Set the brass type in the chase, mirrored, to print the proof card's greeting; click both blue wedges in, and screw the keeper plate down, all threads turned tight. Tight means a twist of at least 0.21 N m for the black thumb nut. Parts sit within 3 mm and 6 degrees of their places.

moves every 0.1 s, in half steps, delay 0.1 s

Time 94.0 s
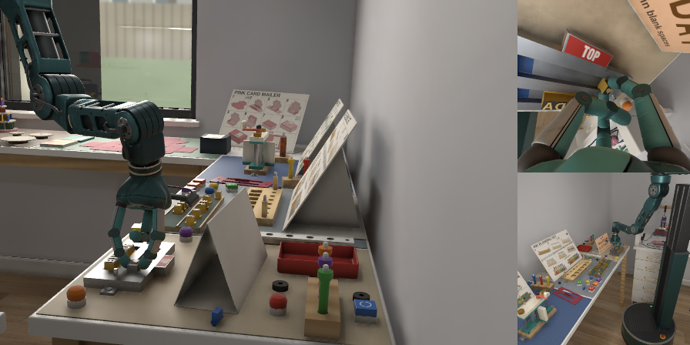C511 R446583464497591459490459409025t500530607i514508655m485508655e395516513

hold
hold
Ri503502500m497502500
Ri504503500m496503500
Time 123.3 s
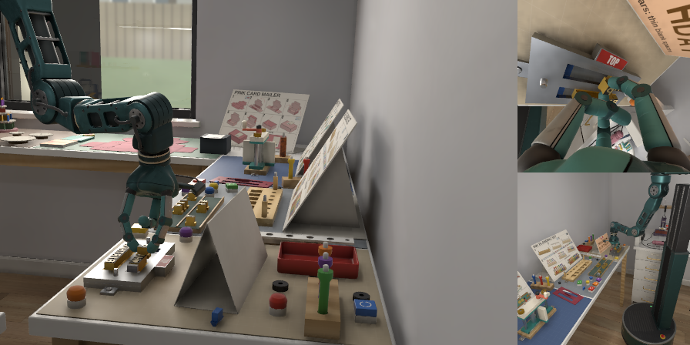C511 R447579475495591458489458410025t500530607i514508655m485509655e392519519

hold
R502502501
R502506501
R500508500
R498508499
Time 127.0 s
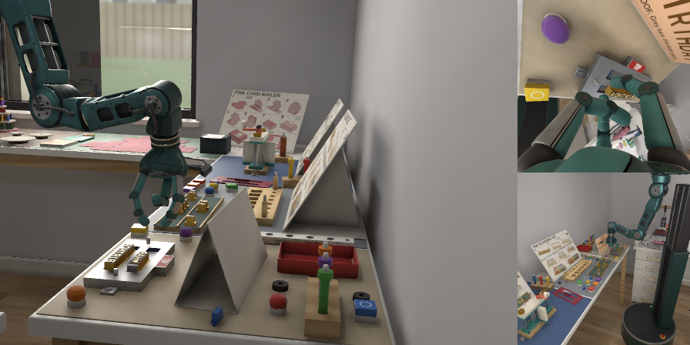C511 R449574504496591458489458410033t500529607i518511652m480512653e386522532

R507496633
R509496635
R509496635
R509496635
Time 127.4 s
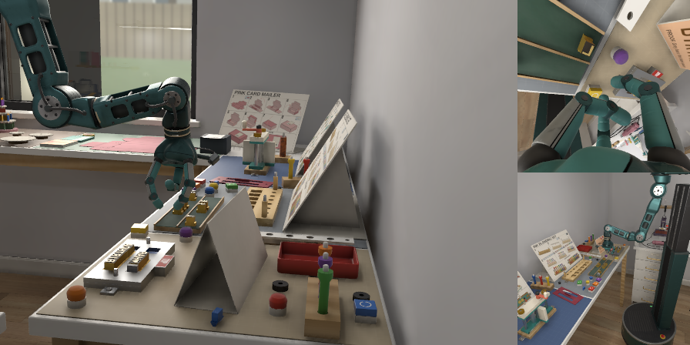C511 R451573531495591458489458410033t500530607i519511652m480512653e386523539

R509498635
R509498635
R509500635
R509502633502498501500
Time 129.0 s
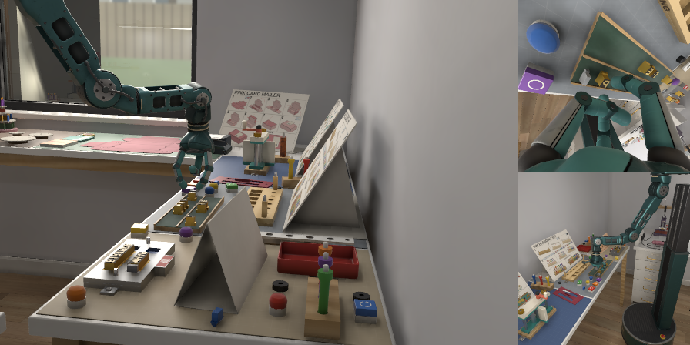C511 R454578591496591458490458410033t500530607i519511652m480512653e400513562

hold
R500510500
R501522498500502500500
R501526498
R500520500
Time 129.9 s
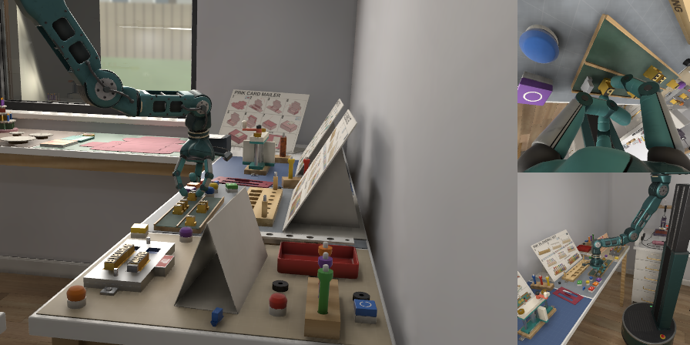C511 R454583591495591458489458410033t500530607i519511652m480512653e401513562

Ri493496501m508495500
hold
Ri493496500m509495499
Ri492496498m509495498
Ri489493496m511494497
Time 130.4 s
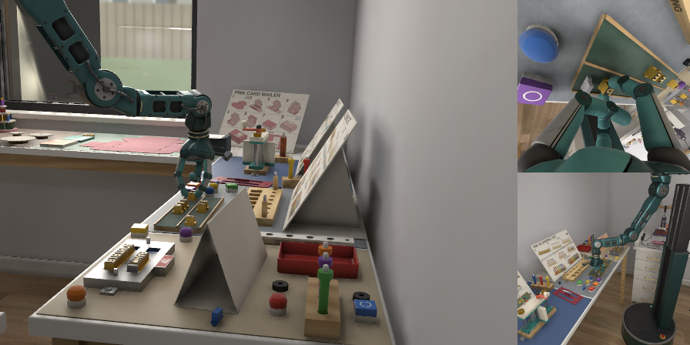C511 R454582591495591458489458410026t500529607i515508654m485509655e401513562

Ri488493495
Ri486492493
Ri485491492
hold
hold
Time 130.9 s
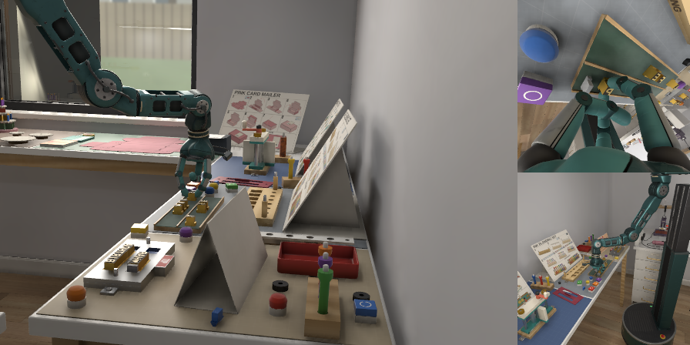C511 R455582591495591458489458410026t500530607i514508654m484509656e401513562

hold
R499488498
R499474489
R498464460
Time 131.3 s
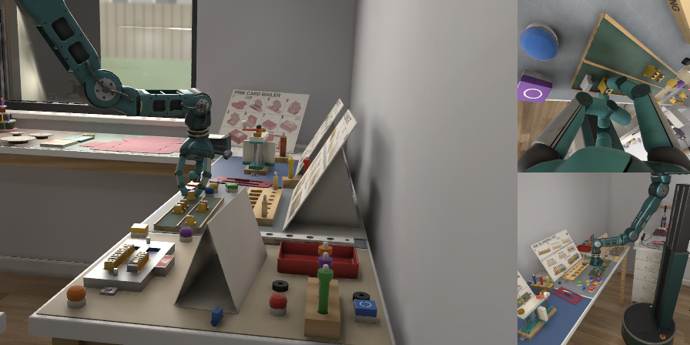C511 R454580590495591458489458410025t500530607i512507654m483510656e400514562

R495460426
R495460391
R492464369
R491476359
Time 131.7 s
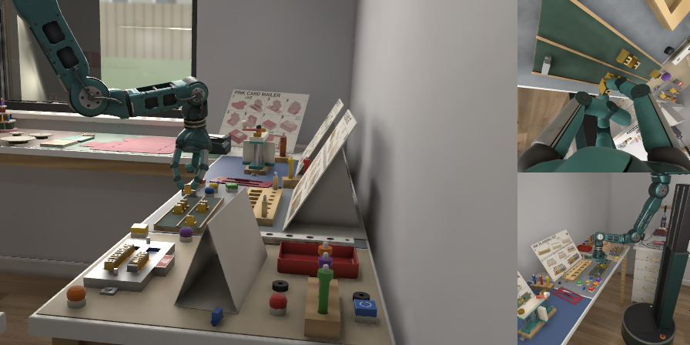C511 R453572570496591459489459410025t500530607i512507654m483510656e394519551

R491490357
R491498357
R491502357
R492504355498502499500
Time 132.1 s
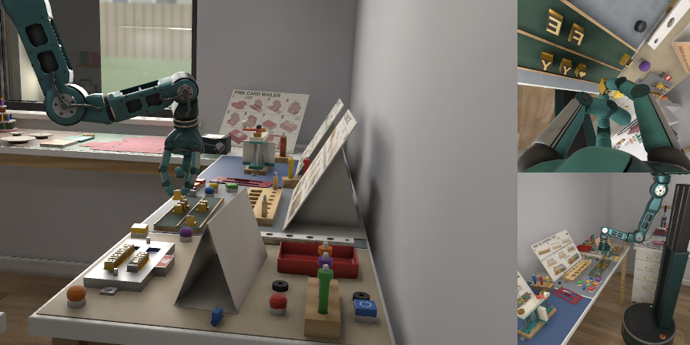C511 R451571541495591459489459409025t500530607i512507654m483510657e387522540

R494506355
R494506353
R492508355
R491510357
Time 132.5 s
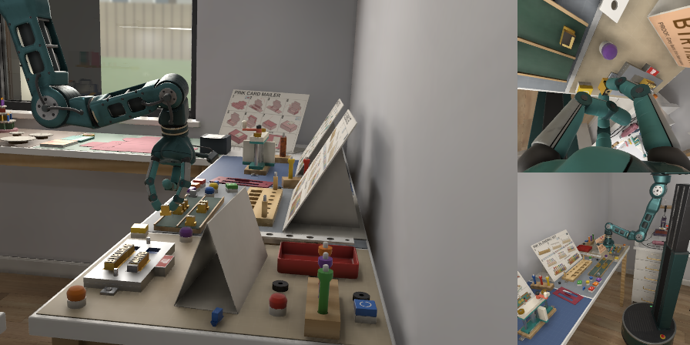C511 R449572511495591460488459409025t500530607i512507654m483510657e386523533

R493510359
R495512372
R496514391
R496518422
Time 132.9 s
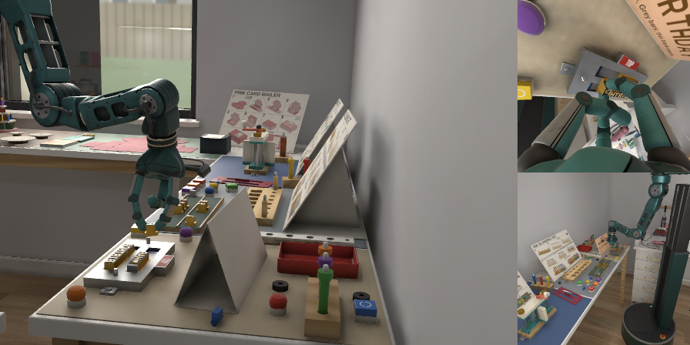C511 R448575485495591460488459409025t500530607i512507654m483510657e390520523

R497520451
R499520479
R499518496
hold
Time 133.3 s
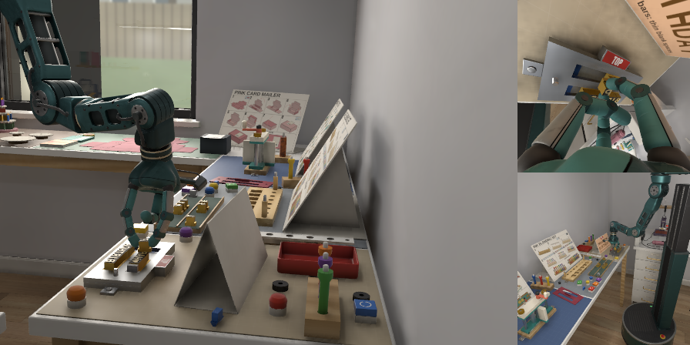C511 R447579478495591459488459410025t500529607i512507654m483510657e392519520

R499504502
hold
hold
hold
hold
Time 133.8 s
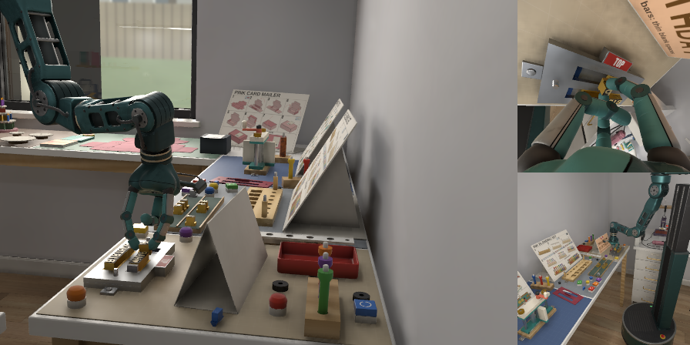C511 R447579479495591459488459410025t500530607i512507654m483510657e392519521

R507502498502520507500
R513504497505536514500
R513504497505530512500
R505506497
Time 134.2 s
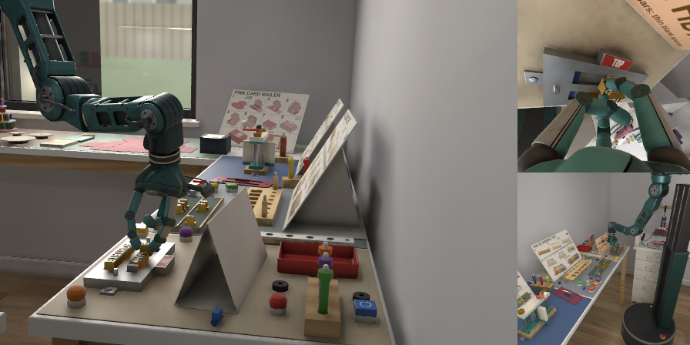C511 R449580478483591463476459412025t500530607i512507654m483510657e398516518

R501508498499502502500
R498506501
R498508501
R500510500
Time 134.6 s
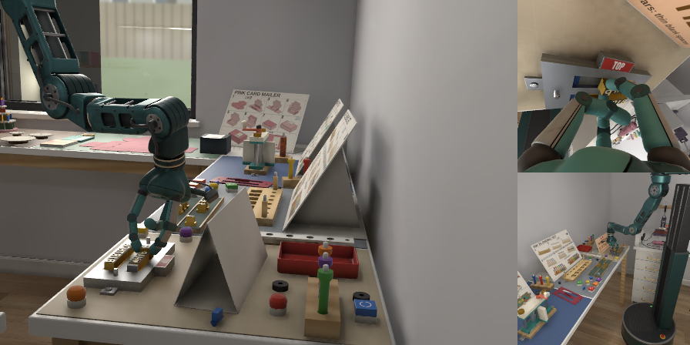C511 R449582478482591463475459412025t500530607i511506653m482510657e398516517

R501508496
R499504496
hold
hold
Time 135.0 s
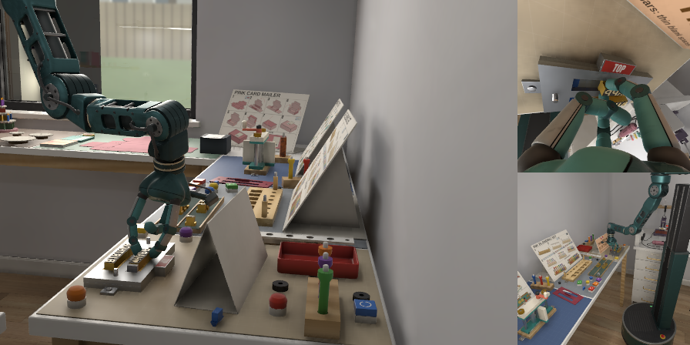C511 R449583478482591463475459412025t500530607i511506653m482510657e399516517

R500500500
hold
Ri508504500m498501500
Ri507504499m496502500
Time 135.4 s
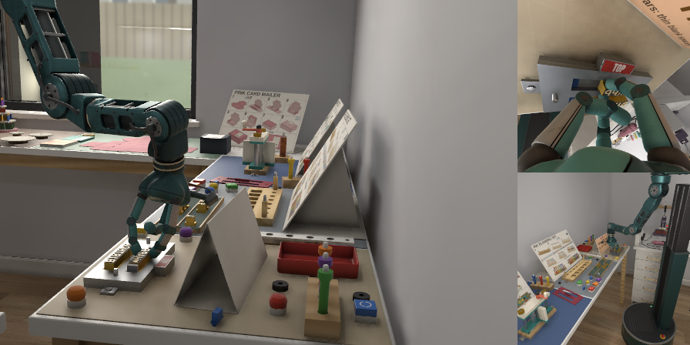C511 R449583478481591463475459412026t500529607i512507653m482511657e399516517

Ri507504499m495503500
Ri507504500m497502500
R500500500i503502501m498501499
Ri501500501m498501498
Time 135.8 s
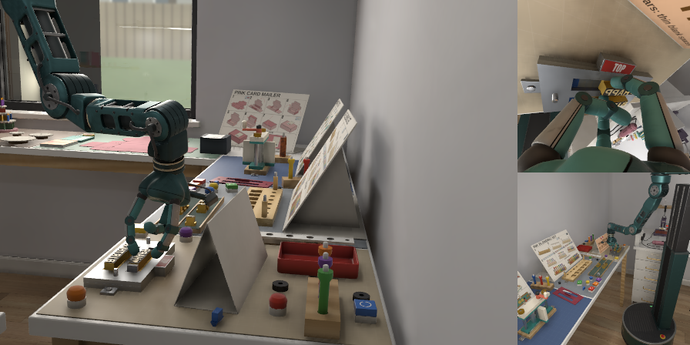C511 R449583478482591463475459412035t500530607i520512653m478513656e399516517

Ri499499500m498501498
Rm498501498
Rm500500498
Rm500500498
hold
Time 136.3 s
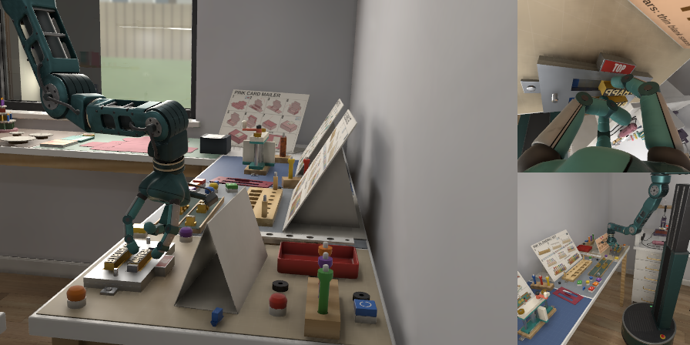C511 R449583478482591463475459412036t500530607i519511653m477513653e399516517

hold
hold
Rm505497500
hold
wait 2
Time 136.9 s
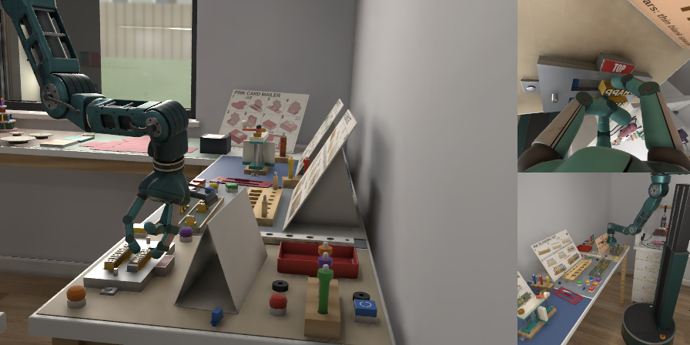C511 R449583478482591463475459412033t500530607i519511653m480511653e399516517

hold
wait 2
Rm502499499
hold
Rm503499499
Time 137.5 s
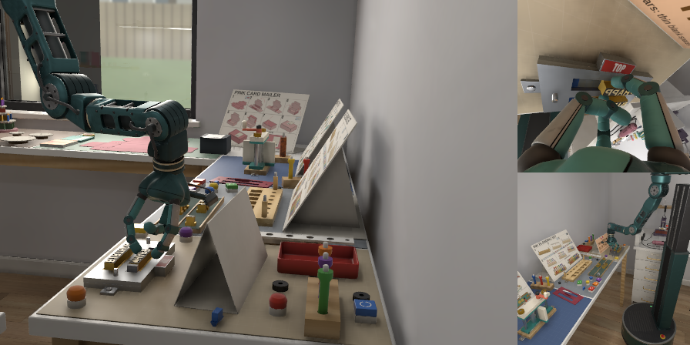C511 R449583478481591463475459412032t500529607i519511653m481511652e399516517

hold
hold
R501482502
R501466511m501499500
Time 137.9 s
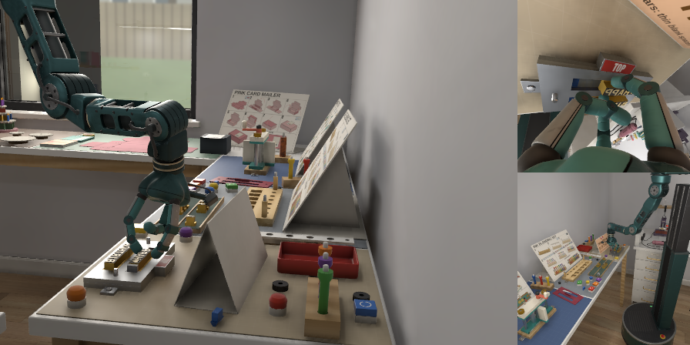C511 R449583478481591463475459412032t500530607i519511653m482510652e398516517

R500464537501498498500m500500501
R500472568501496498500m499501501
R501480602498494499500
R503486625498494499500
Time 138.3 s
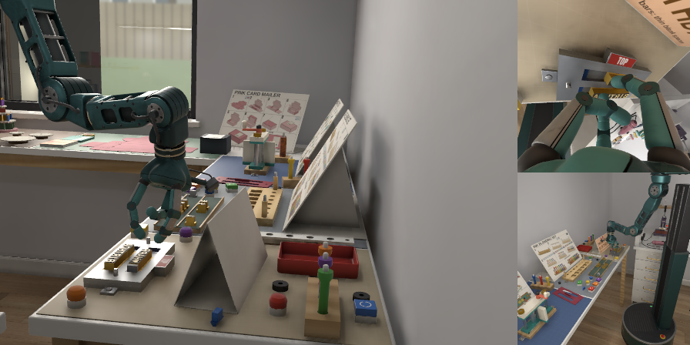C511 R449576487483591463476459412031t500530607i519511653m482510653e395519524

R503494640499492498500
R503496640499492498500
R503498640501492498500
R505498640501492496500
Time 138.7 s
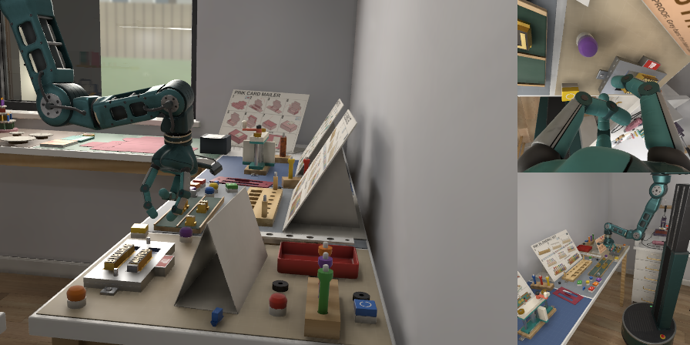C511 R450574515487591460481458411032t500530607i519511653m482510653e389522534

R505498640501492496500
R504498638501492498500
R504498638501492498500
R505498634501492496500
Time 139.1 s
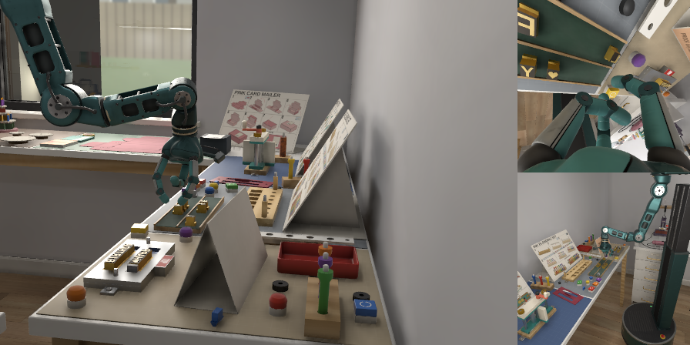C511 R451573544491591459485458411031t500530607i519511653m482510653e389522543

R505500619501492496500
R505502597501494498500
R503510565
R502516540502498499500
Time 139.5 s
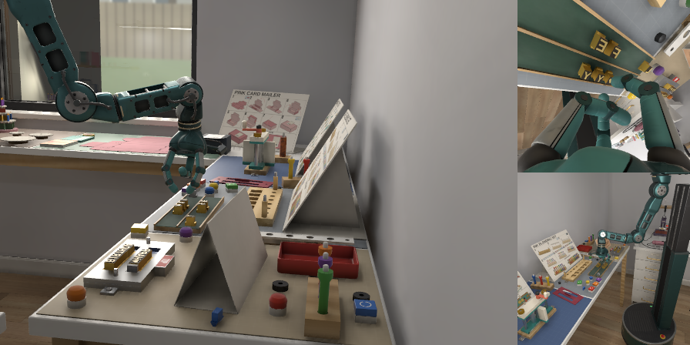C511 R452574567495590457489457410031t500530607i519511653m482510653e393520550

R501520519
R500518506
hold
hold
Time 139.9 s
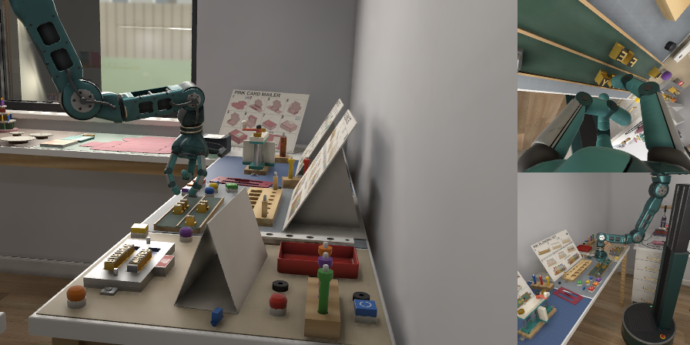C511 R452577570495591458489458410032t500530607i519511653m482510653e393519551

hold
hold
hold
hold
R501512498
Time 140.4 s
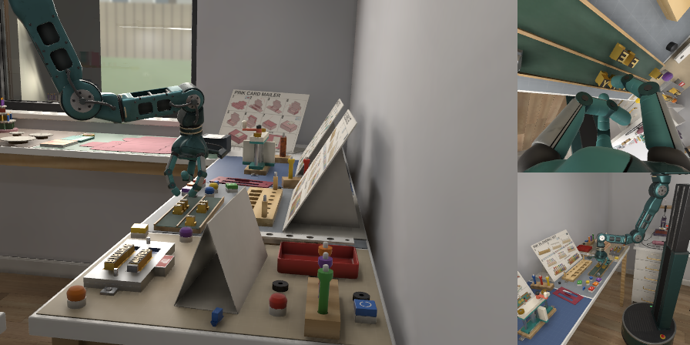C511 R452577570495591458489458410031t500530607i519511653m482510653e393520551

R501524498
R501526498
R500522500
hold
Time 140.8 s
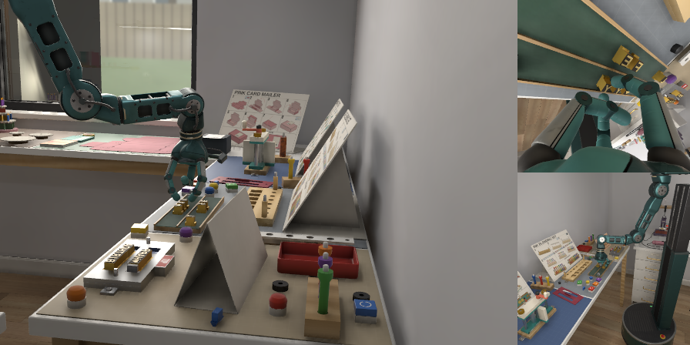C511 R452582570495591458489458410032t500530607i519511653m482510653e393520551

hold
R500500500500500500500
hold
Ri492495500m508496500
hold
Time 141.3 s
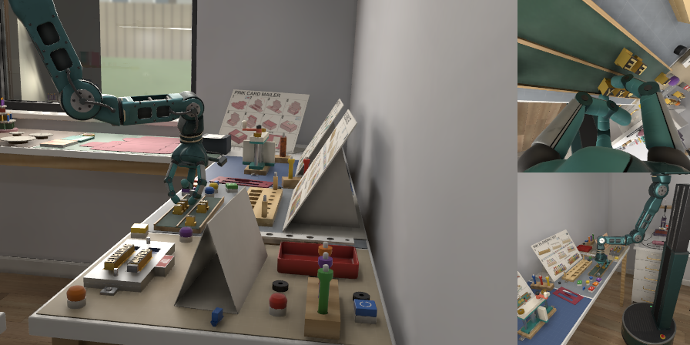C511 R452583570495591458489458410030t500530607i518510653m483510653e393519551

Rm508495499
Ri491495498m511494497
Ri489494497m512493496
Ri488493496m514492494
Ri486492493m515491492
Ri485491492
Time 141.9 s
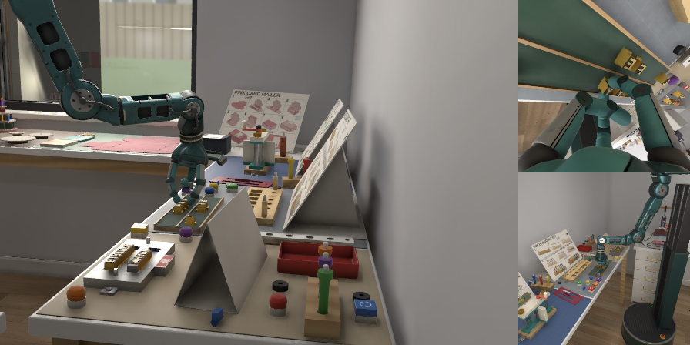C511 R452582570495591458489458410025t500530607i515508655m486508655e393519551

hold
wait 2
R500482500
R499460496
R499444479
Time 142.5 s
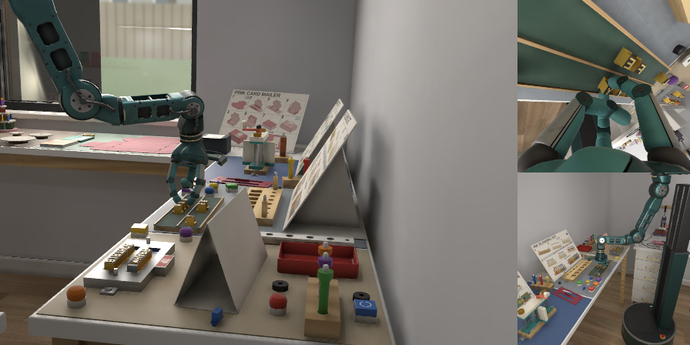C511 R452580570495591458489458410025t500530607i515508655m486508655e393520551

R498442456
R497456420
R495476389
R493492365
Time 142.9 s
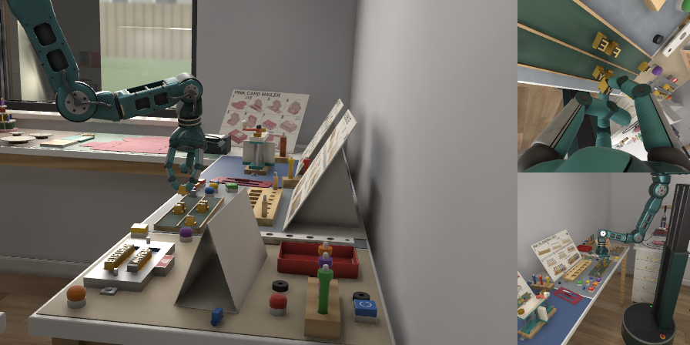C511 R451570558496591459489458410025t500530607i515508655m486508655e389521545

R493500359
R494502355498498499500
R493504357
R493504357
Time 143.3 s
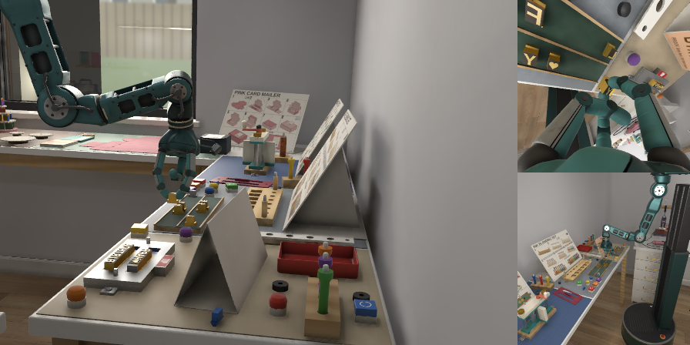C511 R450570529496591459490459409025t500530607i515508655m486508655e386523537

R493506357
R495506358
R496510362498498499500
R496512379
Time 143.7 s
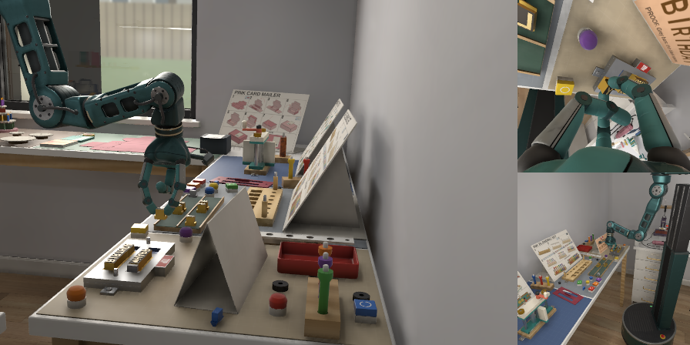C511 R449571500496591459490459409025t500530607i515508655m486508655e388522528

R495516403
R498524437
R501532467
R501530488
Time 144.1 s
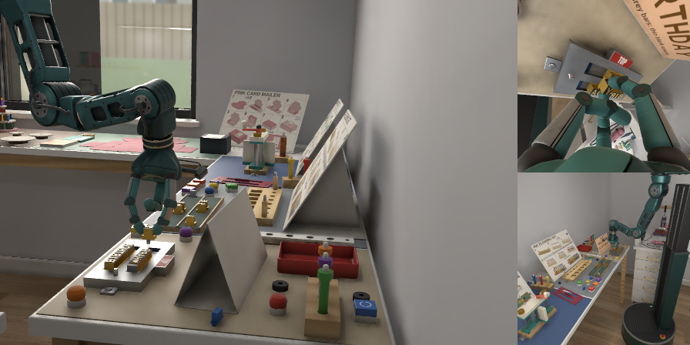C511 R448575483497591459490459409025t500530607i515508655m486508655e391520522

R501522498
hold
hold
R500500500
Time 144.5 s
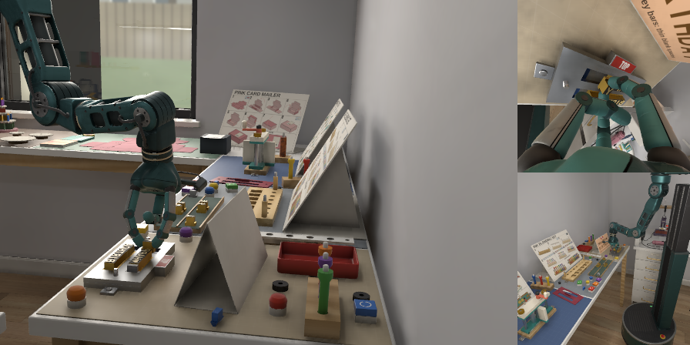C511 R448579482497591458490458410025t500529607i515508655m486508655e390520522

hold
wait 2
R500500500502500499500
R502502499502502499500
R501504498
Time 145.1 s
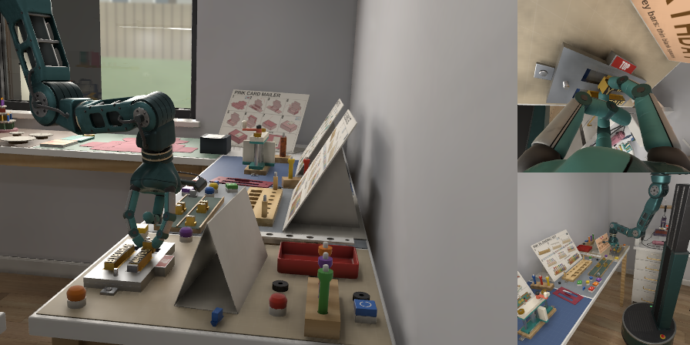C511 R448580482497591459490459409025t500530607i515508655m486508655e390520522

R500506500
R500508500
R500508500
R500506500
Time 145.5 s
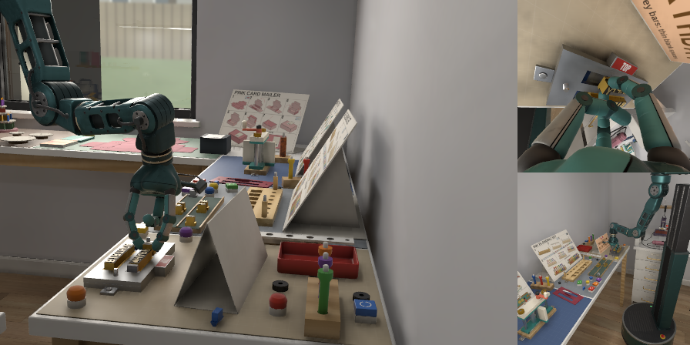C511 R448581482497591460489459409025t500530607i515508655m486508655e391520522

R500506500
R499506498
R499504496
hold
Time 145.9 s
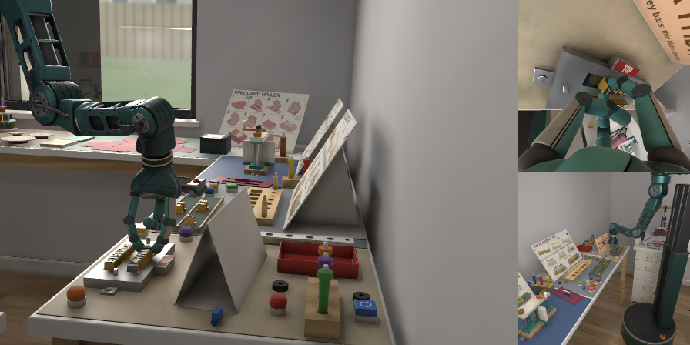C511 R448582482497591459489459409025t500529607i515508655m486508655e391520522

hold
hold
Ri506503500m497502500
Ri508505500m496503500
Rm495503500
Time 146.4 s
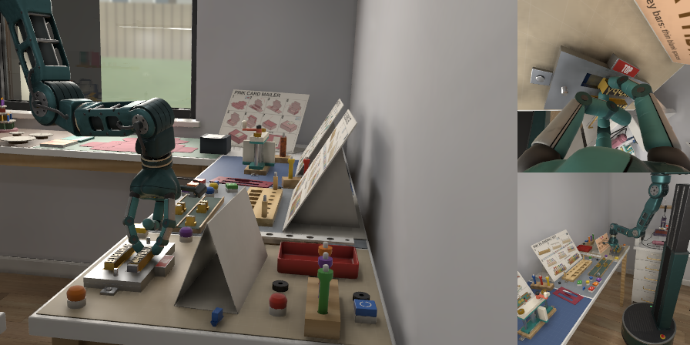C511 R448582481497591459489459409028t500530607i517510655m485509655e391520522

Ri506503500
Ri500500499m499500499
hold
Ri498499498m501500498
hold
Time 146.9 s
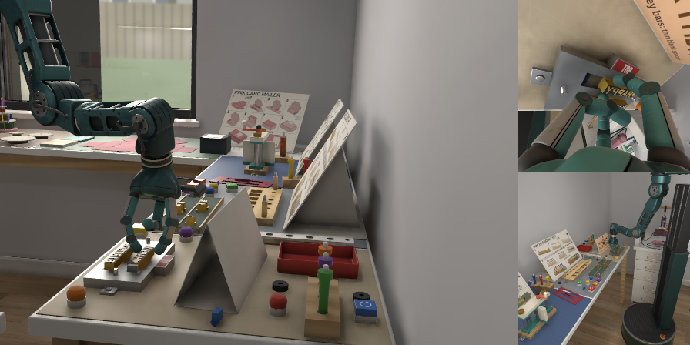C511 R448582481497591459489459409033t500530607i521512653m482510653e391520522

hold
hold
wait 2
R501484502
R501470511
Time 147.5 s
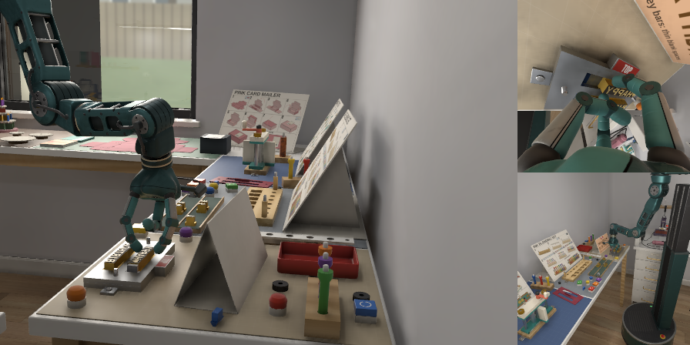C511 R448582481497591459489459409033t500530607i521512653m482510653e391520522

R501464534
R502468563
R502478598
R504488623499500502500
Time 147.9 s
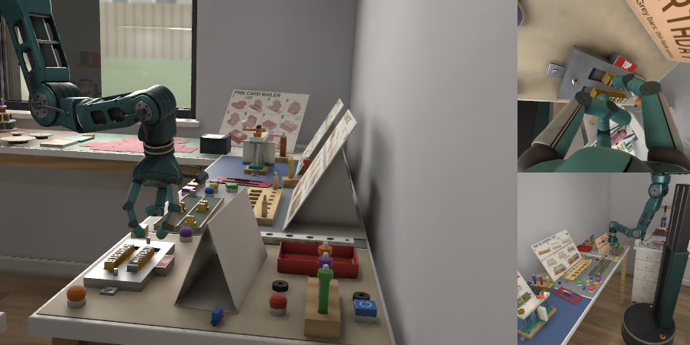C511 R448575490497591459489459409033t500530607i521512653m482511653e388522527

R505494634
R504496636
R504498636
R504498636
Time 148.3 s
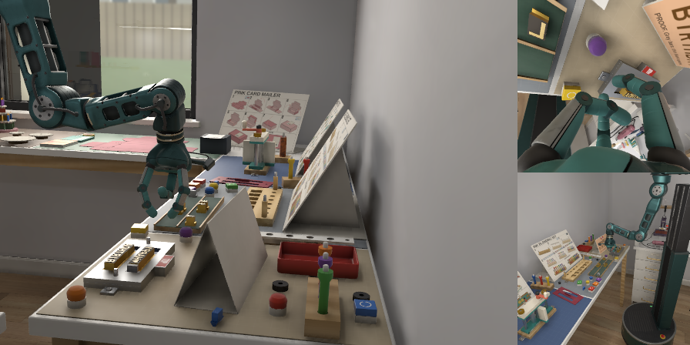C511 R449574518496591458490458410033t500530607i521512653m482511653e385523536

R505498632500502500500
R504500630
R504500613
R504502592501500502500
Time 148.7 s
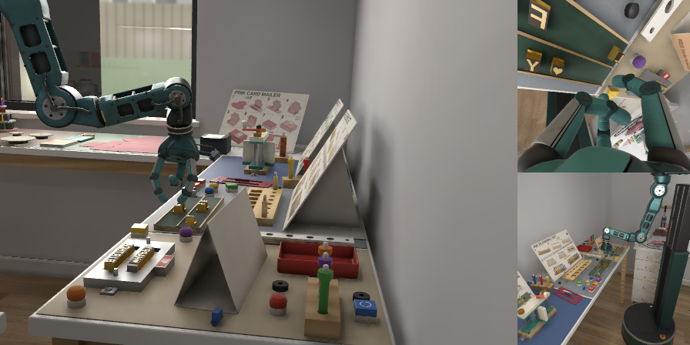C511 R450574545496590458489457410033t500529607i521512653m482511653e386523542

R504508561
R503516536
R502518517
R501516504
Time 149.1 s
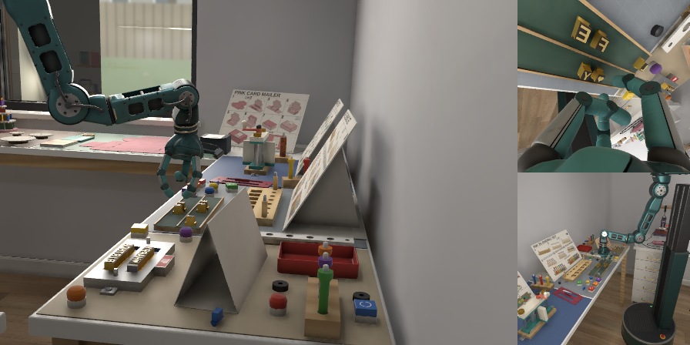C511 R450576556495590458490457410033t500530607i521512653m482510653e389522545

R500510500
hold
hold
hold
hold
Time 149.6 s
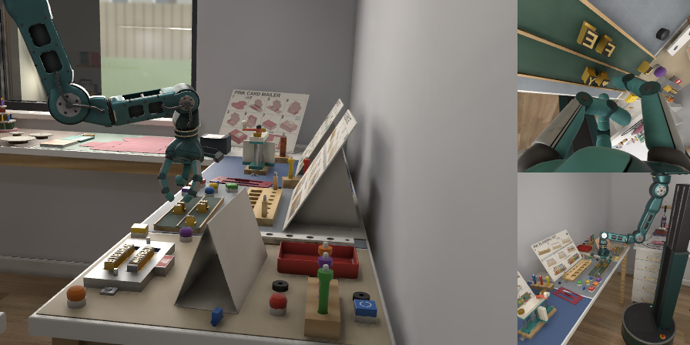C511 R450577557495591458489458410033t500530607i521512653m482510653e389522545

R500512500
R498522499
R498526499
R500520500
R502512501501500498500
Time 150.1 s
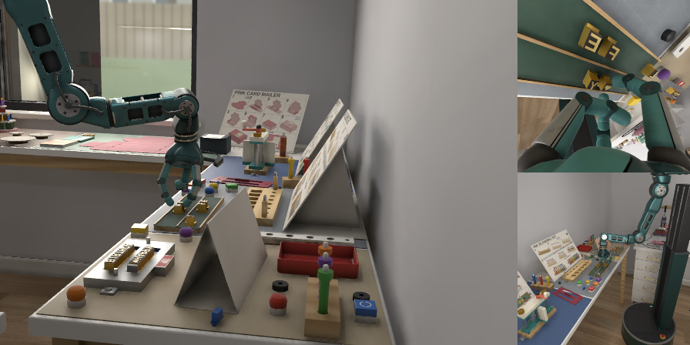C511 R450582556495591458490458410033t500529607i521512653m482510653e388522545

hold
hold
hold
Ri493496501m508496500
hold
